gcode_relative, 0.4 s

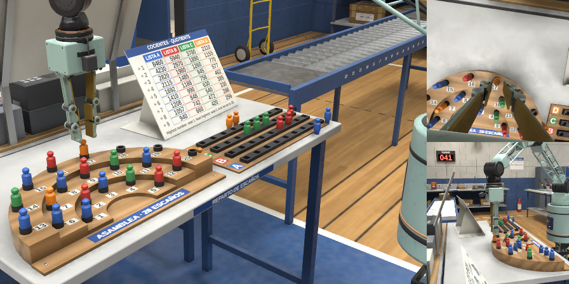R 796 589 970, 0 0 -100, 0 -100 0, 34. Base. Camera -308 1374 1487, 59 -71 -39, -76 -64 0

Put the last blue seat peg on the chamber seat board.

G91 G1 X-33.9 Y-68.0 Z12.8
